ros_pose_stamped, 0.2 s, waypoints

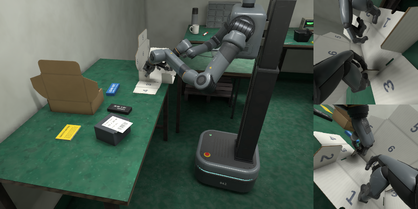R 519 -3 43, 22 7 -97, 91 34 23, 29, tips 17 15 108, 27 78 110, 6 44 75, -13 40 67. L 607 113 44, 49 12 -86, -25 97 -1, 0, tips 17 -37 107, 24 -51 107, 6 -45 64, -14 -43 57. Base. Camera 124 1356 662, 27 -80 -54, -95 -30 -2
right_pose: {position: {x: 0.5190, y: -0.0030, z: 0.0428}, orientation: {x: 0.567, y: 0.816, z: 0.091, w: 0.071}}
right_gripper: {position: 0.0289}
right_thumb: {thumb_x: 0.0172, thumb_y: 0.0154, thumb_z: 0.1079}
right_index: {index_x: 0.0268, index_y: 0.0777, index_z: 0.1095}
right_middle: {middle_x: 0.0056, middle_y: 0.0438, middle_z: 0.0747}
right_ring: {ring_x: -0.0131, ring_y: 0.0398, ring_z: 0.0670}
left_pose: {position: {x: 0.6072, y: 0.1135, z: 0.0436}, orientation: {x: -0.122, y: 0.957, z: 0.027, w: 0.261}}
left_gripper: {position: 0.0000}
left_thumb: {thumb_x: 0.0170, thumb_y: -0.0367, thumb_z: 0.1073}
left_index: {index_x: 0.0243, index_y: -0.0511, index_z: 0.1069}
left_middle: {middle_x: 0.0056, middle_y: -0.0446, middle_z: 0.0636}
left_ring: {ring_x: -0.0136, ring_y: -0.0431, ring_z: 0.0565}
base: {forward: 0.0000, left: 0.0000, turn_left: 0.000}

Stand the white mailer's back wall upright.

right_pose: {position: {x: 0.4814, y: 0.0002, z: 0.0391}, orientation: {x: 0.599, y: 0.784, z: 0.128, w: 0.102}}
right_gripper: {position: 0.0287}
right_thumb: {thumb_x: 0.0169, thumb_y: 0.0154, thumb_z: 0.1076}
right_index: {index_x: 0.0268, index_y: 0.0776, index_z: 0.1096}
right_middle: {middle_x: 0.0056, middle_y: 0.0438, middle_z: 0.0745}
right_ring: {ring_x: -0.0133, ring_y: 0.0401, ring_z: 0.0663}
left_pose: {position: {x: 0.6097, y: 0.1130, z: 0.0355}, orientation: {x: -0.118, y: 0.959, z: 0.030, w: 0.257}}
left_thumb: {thumb_x: 0.0210, thumb_y: -0.0585, thumb_z: 0.0952}
left_index: {index_x: 0.0233, index_y: -0.0349, index_z: 0.0957}
left_middle: {middle_x: 0.0056, middle_y: -0.0446, middle_z: 0.0635}
left_ring: {ring_x: -0.0134, ring_y: -0.0424, ring_z: 0.0562}
base: {forward: 0.0001, left: 0.0000, turn_left: 0.000}
